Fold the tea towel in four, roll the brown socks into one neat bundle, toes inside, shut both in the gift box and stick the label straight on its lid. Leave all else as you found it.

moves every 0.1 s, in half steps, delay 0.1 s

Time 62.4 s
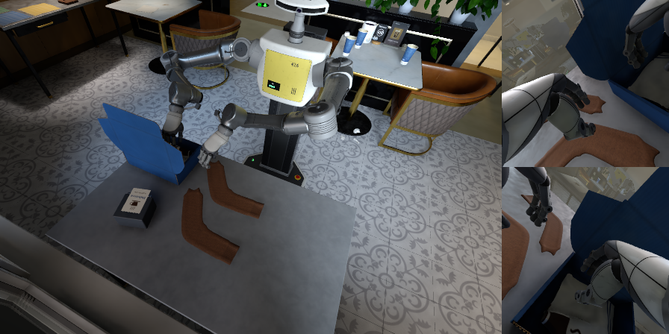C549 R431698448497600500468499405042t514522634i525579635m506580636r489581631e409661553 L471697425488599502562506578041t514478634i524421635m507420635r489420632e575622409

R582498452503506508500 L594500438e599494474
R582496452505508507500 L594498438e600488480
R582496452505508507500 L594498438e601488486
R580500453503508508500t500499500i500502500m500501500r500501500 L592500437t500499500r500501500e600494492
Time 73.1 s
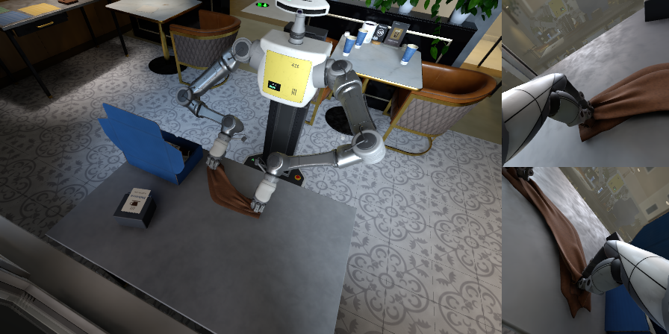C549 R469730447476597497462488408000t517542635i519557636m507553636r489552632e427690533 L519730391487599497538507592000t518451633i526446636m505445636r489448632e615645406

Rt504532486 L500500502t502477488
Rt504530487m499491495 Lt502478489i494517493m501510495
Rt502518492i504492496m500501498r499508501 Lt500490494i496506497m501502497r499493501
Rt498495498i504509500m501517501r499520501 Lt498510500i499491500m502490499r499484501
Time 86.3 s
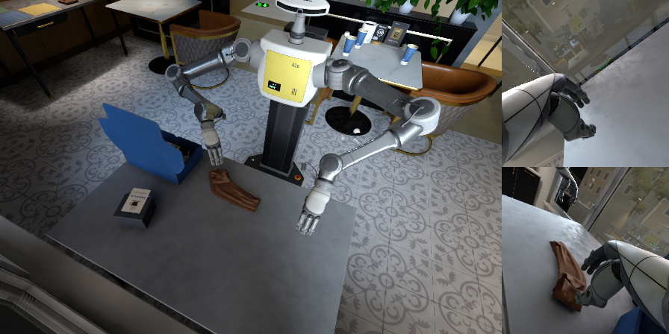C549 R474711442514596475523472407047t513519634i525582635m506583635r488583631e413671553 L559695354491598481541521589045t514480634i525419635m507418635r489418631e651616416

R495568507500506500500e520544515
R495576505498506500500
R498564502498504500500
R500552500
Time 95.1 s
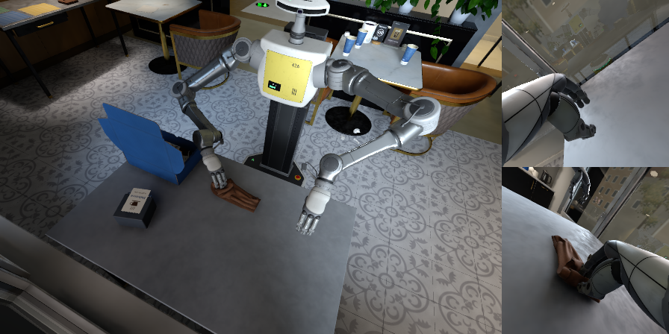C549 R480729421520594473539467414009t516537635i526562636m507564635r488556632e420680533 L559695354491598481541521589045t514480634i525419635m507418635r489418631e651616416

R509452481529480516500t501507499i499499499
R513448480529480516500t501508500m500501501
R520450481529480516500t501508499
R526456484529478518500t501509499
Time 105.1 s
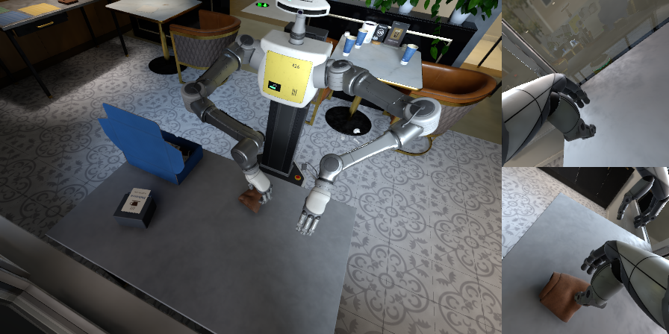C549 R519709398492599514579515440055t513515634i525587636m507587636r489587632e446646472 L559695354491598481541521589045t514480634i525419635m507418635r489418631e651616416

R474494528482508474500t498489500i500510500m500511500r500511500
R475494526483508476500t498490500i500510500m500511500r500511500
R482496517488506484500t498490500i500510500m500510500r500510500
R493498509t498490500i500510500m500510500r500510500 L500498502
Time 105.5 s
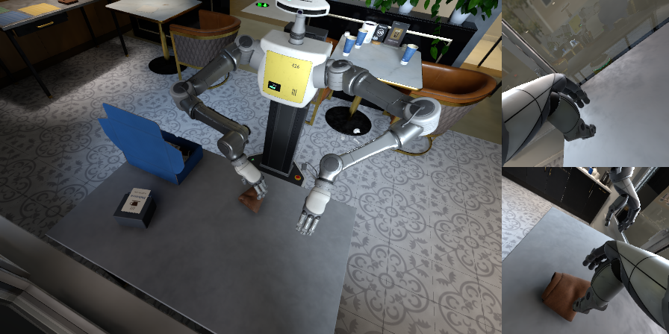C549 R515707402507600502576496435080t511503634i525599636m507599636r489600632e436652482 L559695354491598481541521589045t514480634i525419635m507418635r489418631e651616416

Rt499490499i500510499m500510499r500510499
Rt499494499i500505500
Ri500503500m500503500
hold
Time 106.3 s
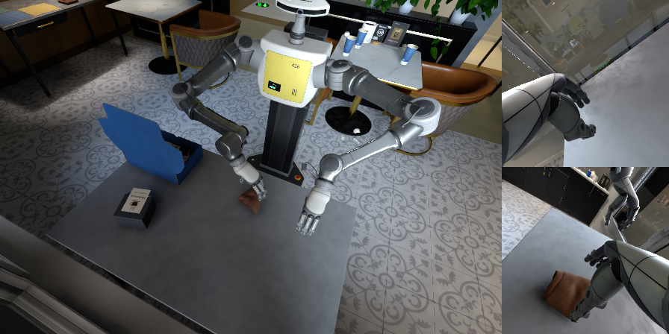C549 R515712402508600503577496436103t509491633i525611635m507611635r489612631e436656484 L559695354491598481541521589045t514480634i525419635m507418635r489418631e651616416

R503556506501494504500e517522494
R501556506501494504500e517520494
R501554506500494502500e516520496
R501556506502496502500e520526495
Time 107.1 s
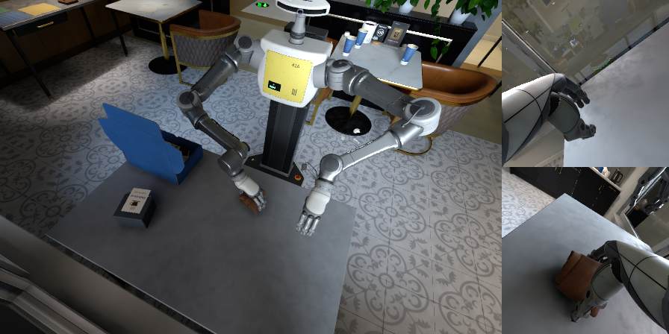C549 R516732403505600505581499441103t509491633i525611635m507610635r489612631e441664483 L559695354491598481541521589045t514480634i525419635m507418635r489418631e651616416

R499500504500500502500t500503500m500498500r500497500
Rt501506500i500496500m500495500r500493500
R498500502t501509500i500493500m500491500r500491500
Rt502509500i500491499m500488500r500490500
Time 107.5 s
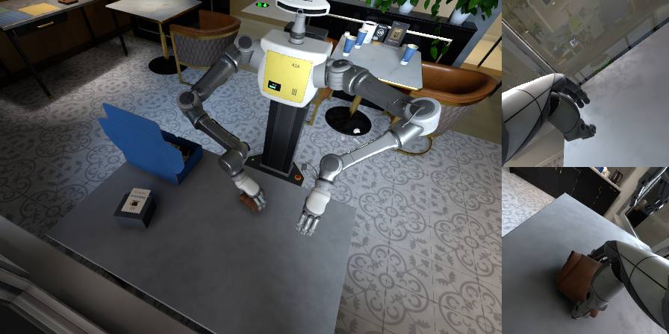C549 R516732403504600505581499442092t510498634i525606636m507607635r489605631e441664483 L559695354491598481541521589045t514480634i525419635m507418635r489418631e651616416

Rt502510500i500491499m500487500r500490501
Rt502510500i500491500m500487500r500490501
Ri500493500m500489500r500495500
Rt501505500i500493500m500495500r500496500
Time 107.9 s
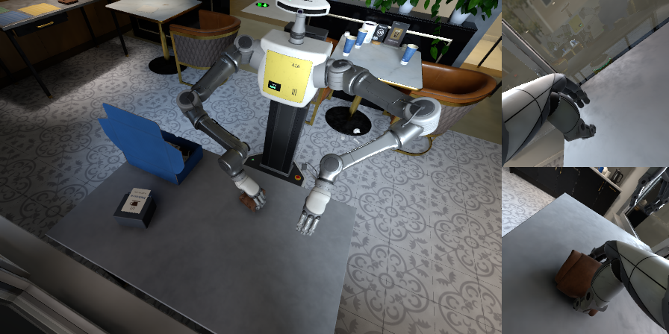C549 R516732403504600505581499442068t512510634i525594635m507593635r489593632e441664483 L559695354491598481541521589045t514480634i525419635m507418635r489418631e651616416

Ri500494500m500496501r500496500
Rt500511500i499494501r500494500
Rt501521498i499490500m499493500r500495500
Rt501523497i499488499m499491499r500495500
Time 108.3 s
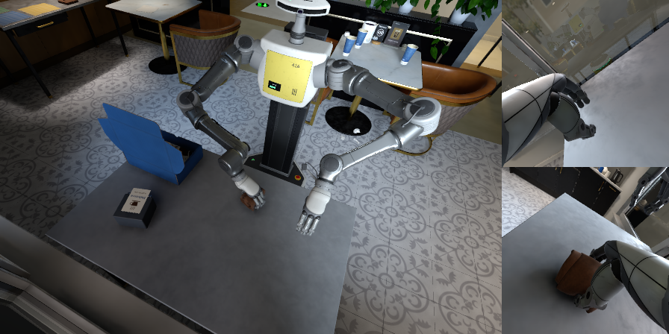C549 R516732403504600505581499442056t513517634i525587636m507591635r489588631e441664483 L559695354491598481541521589045t514480634i525419635m507418635r489418631e651616416

Rt501519496i500488498m500489499r500494500
Rt501518495i500486497m500488499r500491500
R499494504t500516496i499487498m500489499r500491500
R499468504t500513496i499489498m500491499r500492500
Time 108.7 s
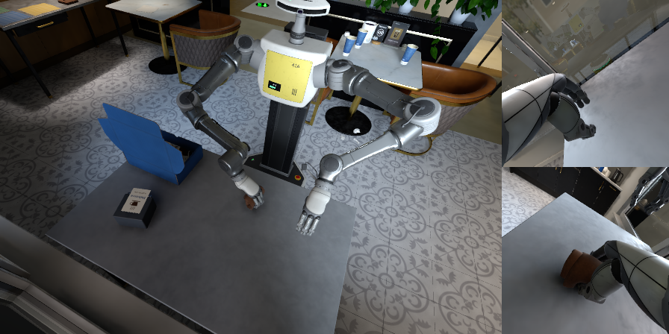C549 R515732403504600506581500442015t518542630i524571633m506575634r489578632e441663483 L559695354491598481541521589045t514480634i525419635m507418635r489418631e651616416

R500438502t499509497m500493499r500493500
R500422502t499504499i500494499m500495500r500493500
R501420504t498500501i500497500m500497500
R500420502t498498501i500498500m500498500r500496499
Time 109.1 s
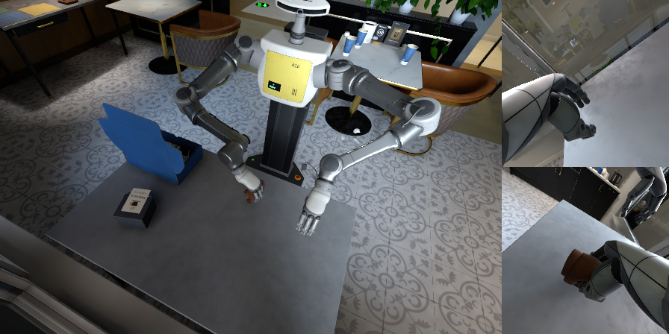C549 R515719403504600505581500441013t517541631i524569634m507571634r489571632e439658483 L559695354491598481541521589045t514480634i525419635m507418635r489418631e651616416

R500428502t499497501i500499500r500496499
R498454502t499497501i500500501m500499500
R498482502t499497502i500501501m500500501
R500496502t499498501
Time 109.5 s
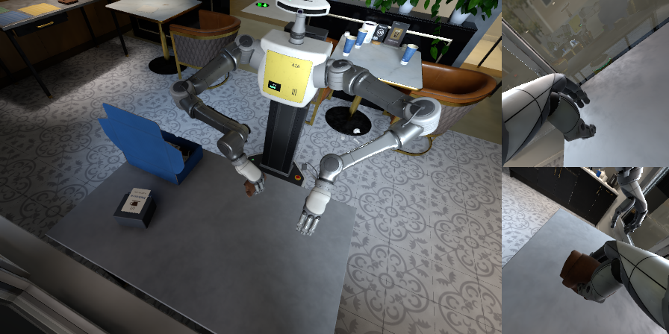C549 R515708403504600506581500441019t516535633i524570635m507570634r489568631e436651482 L559695354491598481541521589045t514480634i525419635m507418635r489418631e651616416

Rr500498500
Ri500499500m500499500
hold
Rt499500500
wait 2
R480472533497508496500i501500500e466488529 L467470511500502500500t500498500i500502500m500502500r500502500
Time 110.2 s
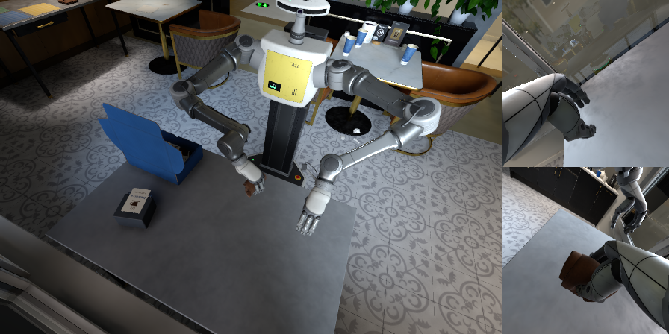C549 R516708403504600506581500441021t516532634i524570635m507570635r489566631e437651482 L559695354491598481541521589045t514480634i525419635m507418635r489418631e651616416

R460444564493516493500r500499500e432480564 L434442519498504502500i500501500m500501500r500503500
R444436578493518491500 L417426526498506502500t501490498i500506499m500503499
R438444575493516491500 L417428526498506502500t500498500i500502500m500502500
R428462564495514493500 L422434523500506502500t500496500i500503500m500502500
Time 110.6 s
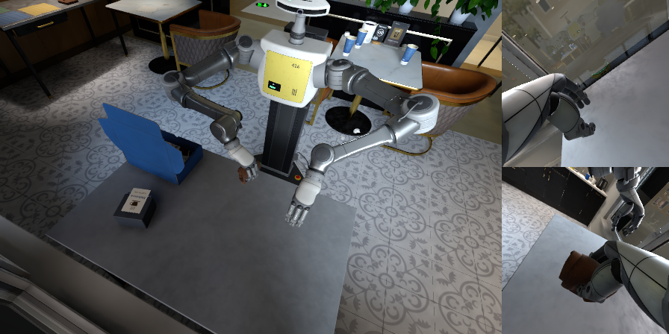C549 R507697415509600500574494433022t516532634i525570635m507570635r489566631e425647493 L546684357489598481543522588036t515474633i525423635m507421635r489420631e645611414

R417480554499512496500 L424434521500504502500t499503501i500498500m500500501e443466486
R408490549500512498500 L422432521498504502500e442462488
R404494550500510498500 L422432521498504502500e440464490
R400494550500510498500 L420430523500506502500e440464492
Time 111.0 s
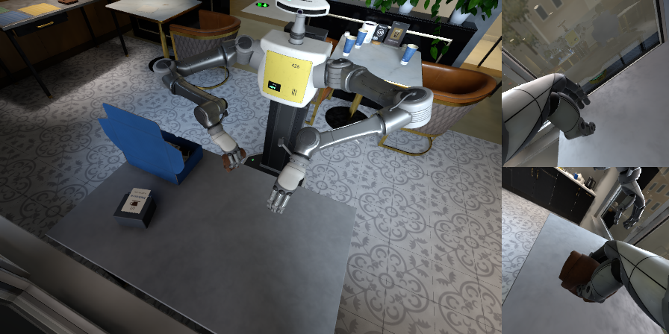C549 R489693426512599496568490427022t516532634i525570635m507570635r489566631e413644513 L529670361487597481546523586039t514476634i525421635m507421636r489421631e634604411

R402494548500510498500 L422430523500506502500t500501500e439466494
R401496546500510498500 L424432523498504502500e437468497
R403496546500510498500 L424434521499504504500e437468499
R403494546500510498500 L424432521499506504500
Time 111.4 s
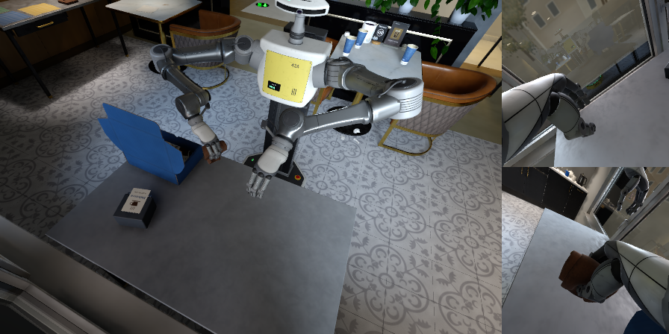C549 R465692437513599494561487422022t516532634i525570635m507570635r489566631e405635538 L510654366484597482549524584040t514477634i525421635m507421636r489421631e619594410

R405494545500510500500 L426432520
R405498545500510500500 L426432520498504502500
R403500542500510500500 L424430521499506504500
R400506534502508502500 L424430523499506504500e429470514
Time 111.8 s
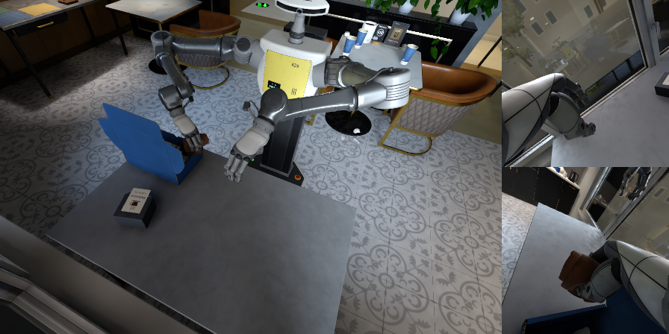C549 R444692447514599492555486418022t516532634i525570635m507570635r489566631e404628554 L493639370482597482552525582040t514477634i525421635m507421636r489421631e605588412

R401512526 L432438520e434470517
R400514524505504503500 L459460512498502502500
R402516522505506503500 L488486504
R410520519505506503500e500504500
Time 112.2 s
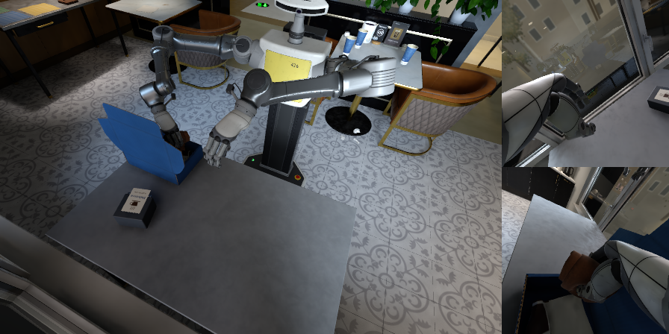C549 R425695452512599494552488416022t516532634i525570635m507570635r489566631e404627559 L483631373481596482553526581040t514477634i525421635m507421636r489421631e597583414

R422526517505504503500
R447540513 L504498501
R473556510
R489564508
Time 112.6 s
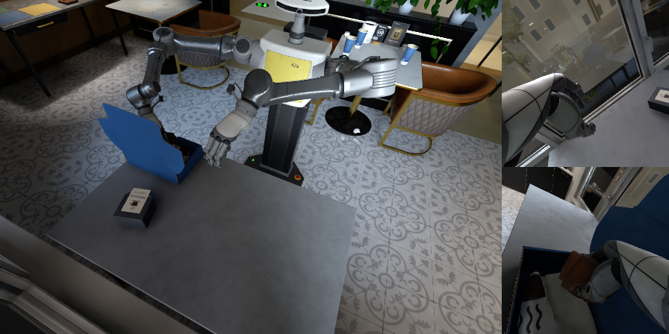C549 R409704455511599496550490414022t516532634i525570635m507570635r489566631e404630559 L483631373480596482553526581040t514477634i525421635m507421636r489421631e597584414

R495564505503500504500
R497556506
R497550510505500503500
R494542515507502505500
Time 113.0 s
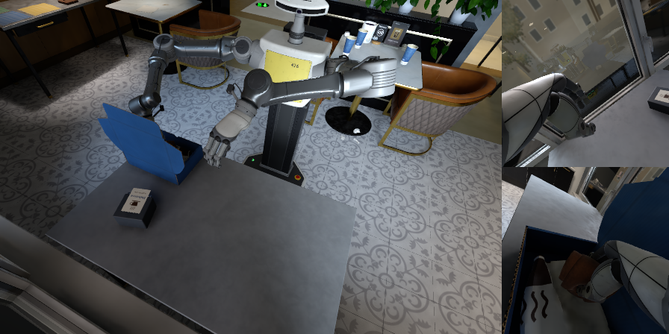C549 R408717456510599498551493414022t516532634i525570635m507570635r489566631e404637558 L483631373480596482553526581040t514477634i525421635m507421636r489421631e597584414

R492540515507500505500
R492538517507500505500e500512488
R494534515507500505500
R497520510
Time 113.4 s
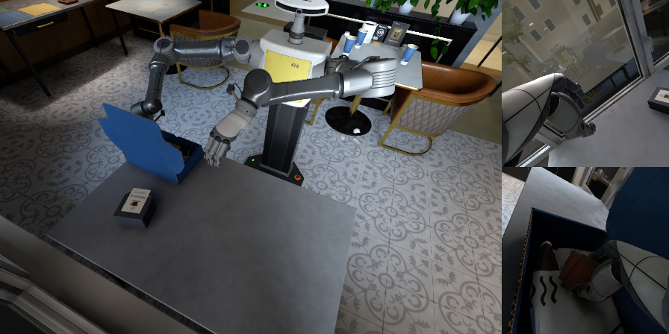C549 R405726460507600503551499414022t516532634i525570635m507570635r489566631e404639556 L483631373480596482553526581040t514477634i525421635m507421636r489421631e597584414

hold
hold
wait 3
R504496499 L504498501
R504496497 L506498499
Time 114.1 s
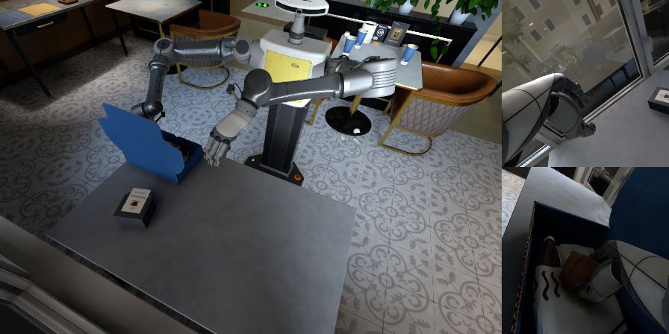C549 R405727460506600504551500414022t516532634i525570635m507570635r489566631e405640556 L483631373480596482553526581040t514477634i525421635m507421636r489421631e597584414

hold
hold
hold
Rt499497500i500503500m500502500r500502500
Rt498487501i500512501m500512501r500513501
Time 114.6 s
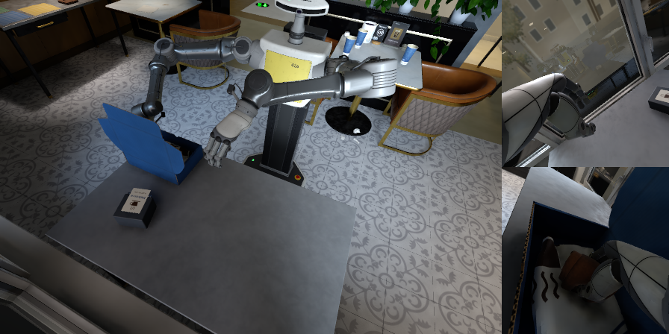C549 R405727460506600504551500414022t516532634i525570635m507570635r489566631e405640556 L483631373480596482553526581040t514477634i525421635m507421636r489421631e597584414

Rt496477501i500523501m500520501r500527501
Rt496477500i500522500m500523500r500522500
Rt498485499r500513499
Rr500509499
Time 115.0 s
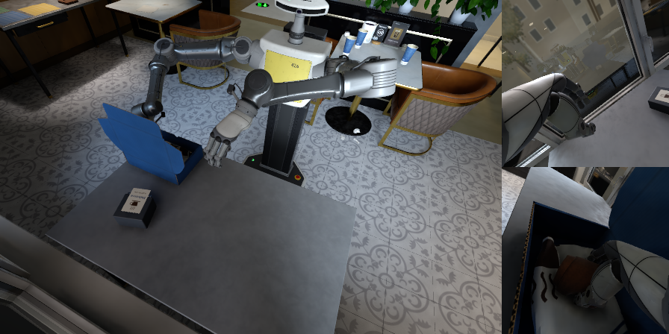C549 R405727460506600504551500414070t512508635i525594636m507594636r489591632e405640556 L483631373480596482553526581040t514477634i525421635m507421636r489421631e597584414

hold
hold
R502476502
R505438503
